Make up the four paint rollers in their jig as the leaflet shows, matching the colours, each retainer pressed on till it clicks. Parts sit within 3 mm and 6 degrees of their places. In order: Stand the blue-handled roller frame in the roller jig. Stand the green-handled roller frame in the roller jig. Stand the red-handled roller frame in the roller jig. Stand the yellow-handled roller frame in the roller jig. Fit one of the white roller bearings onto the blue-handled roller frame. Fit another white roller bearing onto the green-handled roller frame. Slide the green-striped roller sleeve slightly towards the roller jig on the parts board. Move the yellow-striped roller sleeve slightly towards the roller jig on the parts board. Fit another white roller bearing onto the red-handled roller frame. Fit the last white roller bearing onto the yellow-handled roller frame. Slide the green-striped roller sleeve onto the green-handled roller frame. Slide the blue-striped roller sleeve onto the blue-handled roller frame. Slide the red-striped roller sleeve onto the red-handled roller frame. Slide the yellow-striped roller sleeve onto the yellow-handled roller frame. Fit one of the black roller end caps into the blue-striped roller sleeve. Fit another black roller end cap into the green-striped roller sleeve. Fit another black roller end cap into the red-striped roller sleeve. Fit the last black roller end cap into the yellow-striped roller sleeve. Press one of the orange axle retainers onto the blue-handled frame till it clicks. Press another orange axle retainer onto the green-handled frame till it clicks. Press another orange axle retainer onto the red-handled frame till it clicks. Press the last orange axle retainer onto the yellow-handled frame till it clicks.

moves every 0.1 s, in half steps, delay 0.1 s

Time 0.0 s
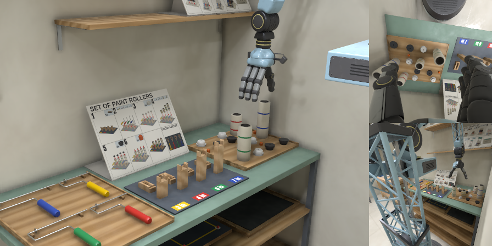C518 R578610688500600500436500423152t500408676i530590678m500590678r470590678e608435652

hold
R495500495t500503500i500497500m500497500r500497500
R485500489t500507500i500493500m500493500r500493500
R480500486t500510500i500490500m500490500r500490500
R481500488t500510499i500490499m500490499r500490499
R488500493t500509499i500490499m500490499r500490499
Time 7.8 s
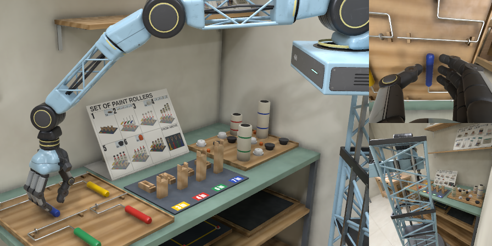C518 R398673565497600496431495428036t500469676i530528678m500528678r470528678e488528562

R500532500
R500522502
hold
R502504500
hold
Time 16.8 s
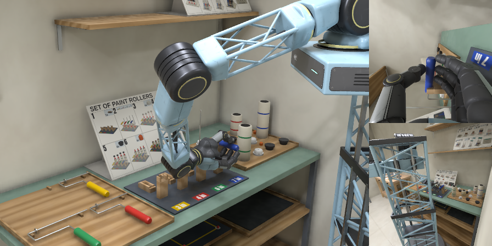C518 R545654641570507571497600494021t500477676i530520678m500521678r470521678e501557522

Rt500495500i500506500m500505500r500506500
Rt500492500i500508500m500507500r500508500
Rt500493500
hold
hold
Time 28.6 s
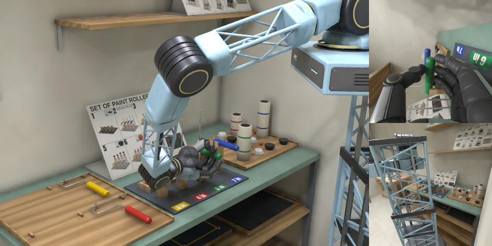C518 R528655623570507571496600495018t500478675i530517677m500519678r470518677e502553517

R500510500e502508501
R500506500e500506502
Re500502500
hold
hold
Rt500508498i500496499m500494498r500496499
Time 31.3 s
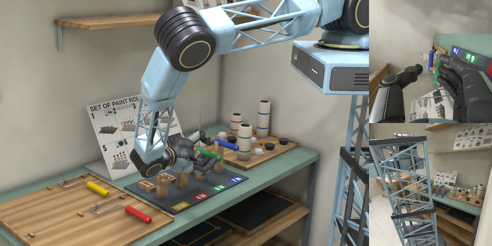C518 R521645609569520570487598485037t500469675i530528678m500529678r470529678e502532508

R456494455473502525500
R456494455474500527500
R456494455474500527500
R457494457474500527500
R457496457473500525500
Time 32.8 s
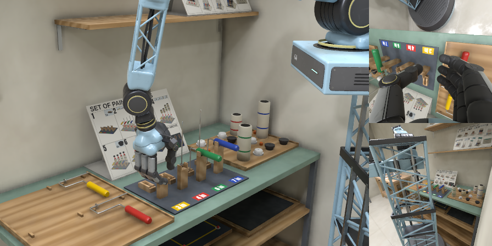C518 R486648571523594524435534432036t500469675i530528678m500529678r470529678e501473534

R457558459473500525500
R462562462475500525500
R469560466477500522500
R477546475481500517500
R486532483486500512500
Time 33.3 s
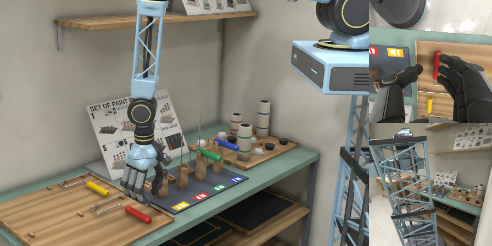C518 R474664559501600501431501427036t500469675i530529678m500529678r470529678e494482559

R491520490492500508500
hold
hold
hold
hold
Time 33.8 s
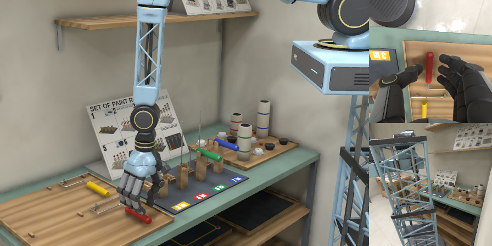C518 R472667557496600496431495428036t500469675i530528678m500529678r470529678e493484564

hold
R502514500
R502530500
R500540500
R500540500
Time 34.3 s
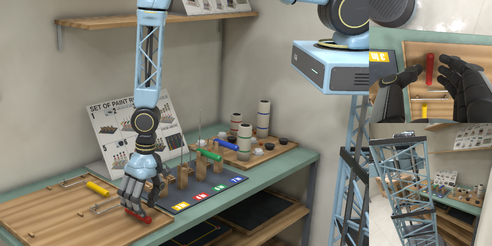C518 R472670557496600496431495428036t500469675i530528678m500529678r470529678e492487565

R500530500
R500520500
R500510500
hold
hold
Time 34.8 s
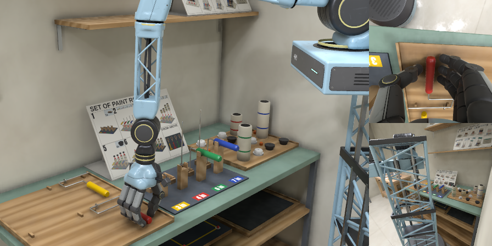C518 R472678557496600496431495428036t500469675i530528678m500529678r470529678e490494565

hold
Rt500502501i500497500m500496500r500497500
Rt500506501i500494500m500493500r500493500
Rt500509500i500491500m500490500r500490500
Rt500510500i500495500m500495500r500494500
Rt500505500i500496500m500494500r500495500
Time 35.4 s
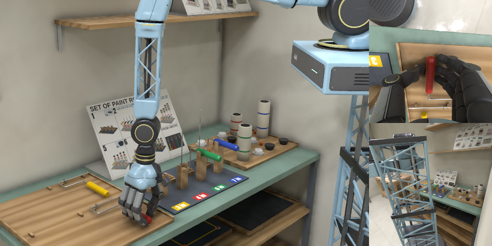C518 R472678557496600496431495428023t500475676i530522678m500521678r470522678e490494565

Rt500500499i500499500m500499500r500499500
Rt500507497i500497499m500494498r500495498
Rt500516494i500493498m500491496r500492497
Rt500520492i500491497m500489496r500490497
Rr500491497
Ri500492497m500488496r500491497
Rt500517493m500489496
hold
R500488502t500516494
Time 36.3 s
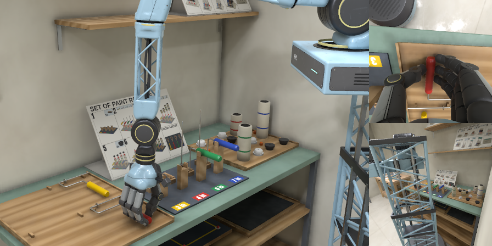C518 R472678557496600496431495428018t500479675i530519677m500520678r470519678e490494565

R500470502i500493498
R506450509505500495500
R517434519513500487500
R525432525522500478500
R528440530525500475500e525462381
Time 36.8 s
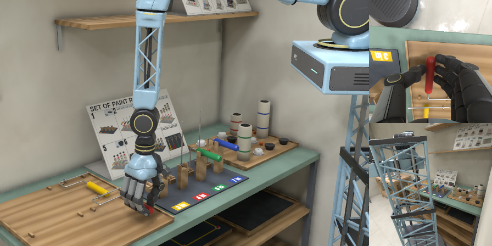C518 R474668560501600500431500427018t500479675i530519677m500520678r470519678e493485560

R527450535527500475500e523484381
R527458537528500473500e521500390
R527466537530500472500
R529474536530500472500
R529480534529500475500
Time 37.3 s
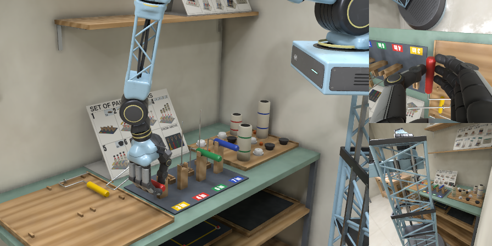C518 R482655569523595523435532431018t500479675i530519677m500520678r470519678e498481533

R531488536529500475500
R530492538528500473500
R530496538530500472500
R530498538529500475500
R532500538529500475500
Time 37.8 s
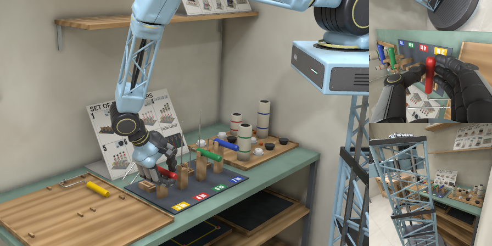C518 R491652579544578544446563443018t500479675i530519677m500520678r470519678e500494517

R532500538528500473500
R530500538528500473500
R530500538527500475500
R532500538527498475500
R532500538527500475500
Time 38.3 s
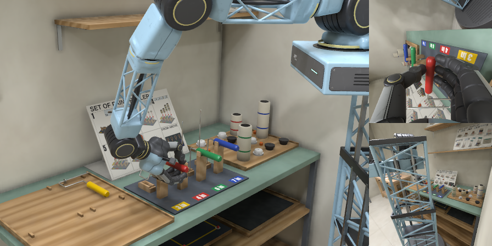C518 R499651590560552561464585462018t500479675i530519677m500520678r470519678e500514510

R532500538529500475500
R532500538528500473500
R532500538526500473500e514592497
R531504534523500478500
R525514529520498481500
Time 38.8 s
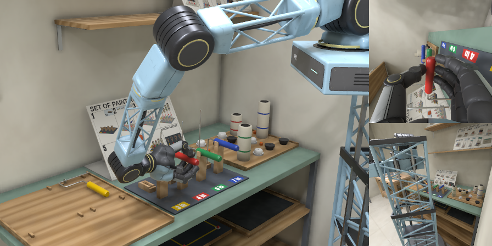C518 R508650600569520570486598485018t500479675i530519677m500520678r470519678e502537509

R517522521515500486500
R509524510
R503518503
R502508500500498500500
R500502500
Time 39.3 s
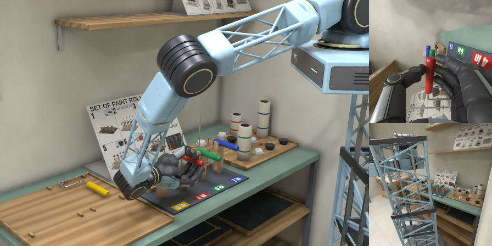C518 R512655605570506571496600496018t500479675i530519677m500520678r470519678e504552512

hold
hold
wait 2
R500502500
R500506500
R500510502
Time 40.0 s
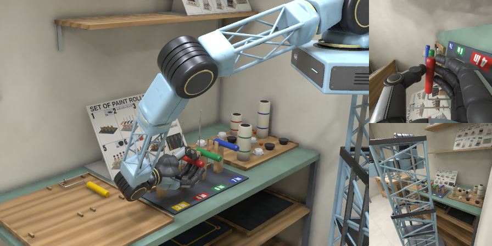C518 R511655605570506572496600496018t500479675i530519677m500520678r470519678e504552512

R499510502498500500500
R498510500
R500512500
R502512501
R500510502t500515494i500492497r500492497
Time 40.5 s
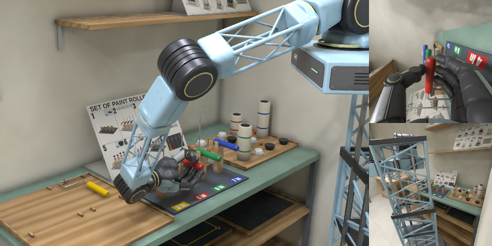C518 R511658605570506571496600495018t500479675i530519677m500520678r470519678e504554513

R499510502
R497510503
R497510503
R497510503
R499510502
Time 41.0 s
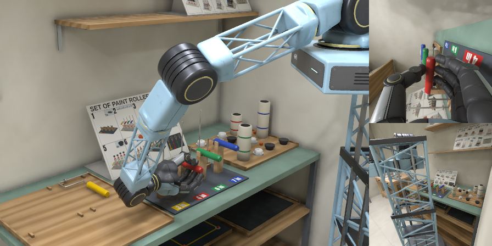C518 R511661605570506571496600495018t500479675i530519677m500520678r470519677e504557515

R500510502
R500510502
hold
hold
hold
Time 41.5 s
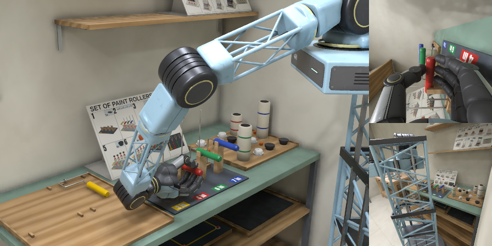C518 R511663606570506571496600495018t500479675i530518677m500520678r470519677e504559516

Rt500509497i500495499m500493498r500495499
Rt500502500i500499500m500499500r500499500
R500500500t500499500i500501500m500501500r500501500
hold
R500500500t500499499i500501499m500501499r500501499
Ri500501500
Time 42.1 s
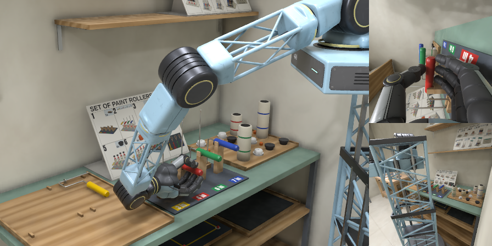C518 R510663606570506571496600495021t500477676i530520677m500521678r470521678e504559516

Rt500496500i500505500m500504500r500504500
Rt500492500i500508500m500507500r500507500
Ri500507501r500507501
hold
Rm500502500
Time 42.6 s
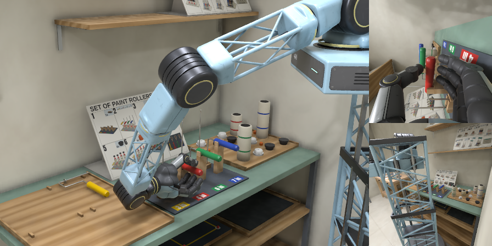C518 R510663606570506571496600495034t500470675i530527678m500528678r470527678e504559516

Ri500501500
R499500494i500501500
R495498481
R492492467
R490480459
R487462462498500500500t500500501
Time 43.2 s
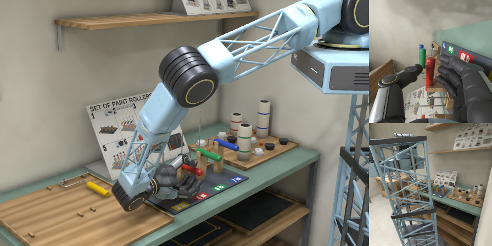C518 R509663602570507572496600495037t500469675i530529678m500529678r470528678e505558514

R478434477493502506500e492422469
R467422490485502514500e482394478
R452434499478500522500e477378497
R441454504475500525500e477386516
R437472505473500525500e479402526
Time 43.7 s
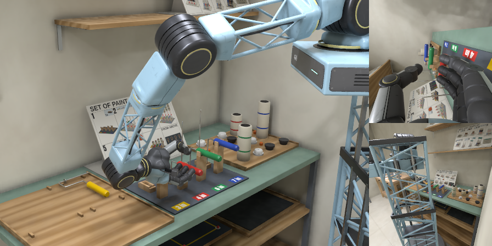C518 R502648596568521570486598485037t500468676i530529678m500529678r470528678e502536508

R439482504474500527500
R439488504474500527500
R439490504472500527500
R440494506472500527500
R439496504472500527500
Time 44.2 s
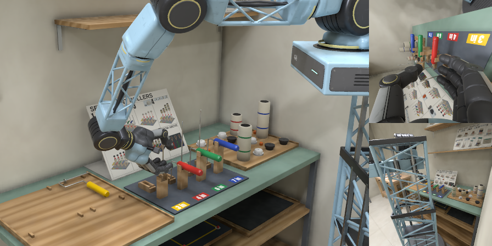C518 R483643597558556559462583459037t500468676i530529678m500529678r470528678e496508520

R441496504472500527500
R440496506472500527500
R440496506472500527500e494440561
R440498506472500527500e496444567
R441502504472500527500
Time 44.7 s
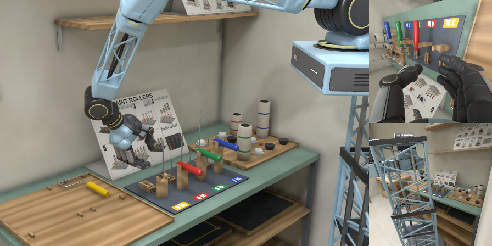C518 R468643598543579544446561442037t500469676i530529678m500529678r470528678e495494533

R442508508472500527500
R442516508472500527500
R442526506472500529500
R442538506472500529500
R442546508472500527500
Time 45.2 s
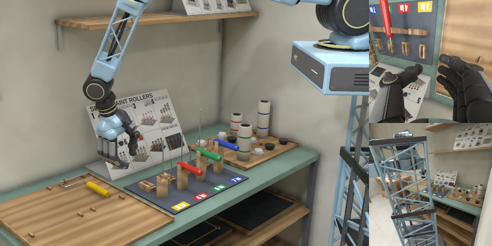C518 R450648599519596519434527430037t500469676i530529678m500529678r470528678e493484561

R442556508470500528500
R446562507472500527500
R452560505475500525500
R462550503480500519500
R476536502485500514500
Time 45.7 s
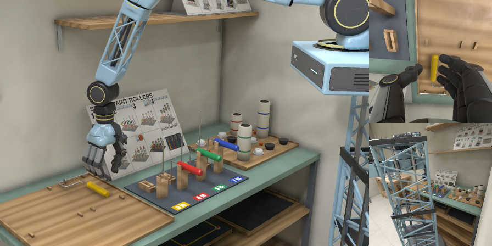C518 R436661600499600498431498427037t500469676i530529678m500529678r470529678e493492586

R487522499490500511500
R496510499
hold
hold
hold
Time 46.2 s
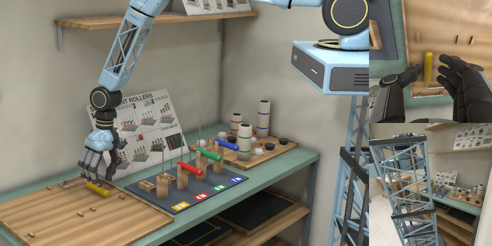C518 R431666600491599491432488428037t500469676i530529678m500529678r470529678e494497597

hold
R502514500
R502530500
R502542500
R498542500
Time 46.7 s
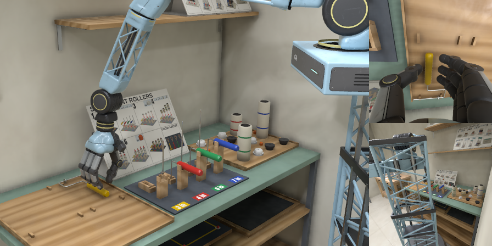C518 R432670600492599491432488428037t500469676i530529678m500529678r470529678e494500597

R500534500
R500520500
R500510500
hold
hold
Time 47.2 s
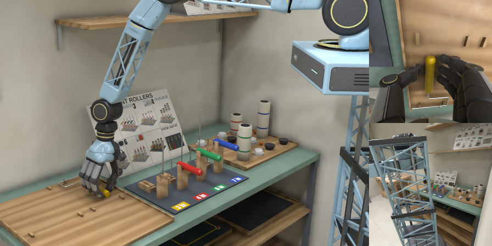C518 R432677600492599491432488428037t500469676i530529678m500529678r470529678e493507598

Rt500504500i500496500m500497500r500496500
Rt500507500i500493500m500493500r500493500
Rt500511500i500490500m500490500r500490500
Rt500505500i500495500m500495500r500495500
Rt500505500i500495500m500495500r500495500
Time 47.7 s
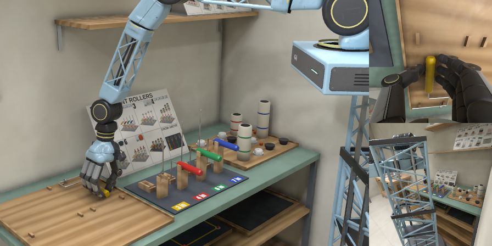C518 R432677600492599491432488428026t500474676i530523678m500523678r470523678e493507597

Rt500503499i500499500m500499500r500498500
Rt500511496i500495498m500495498r500495498
Rt500517493i500492497m500492497r500491497
Rt500517493
Ri500492498m500492498r500491497
Ri500492497
Rt500515494
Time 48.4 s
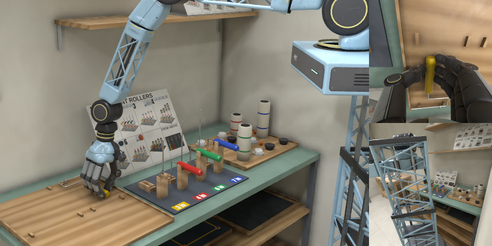C518 R432677600491599491432487428017t500479675i530518678m500519678r470519678e493507598

hold
R502490500r500492497
R502472500
R511458495507500494500
R529458491515500484500
R539466484522500478500
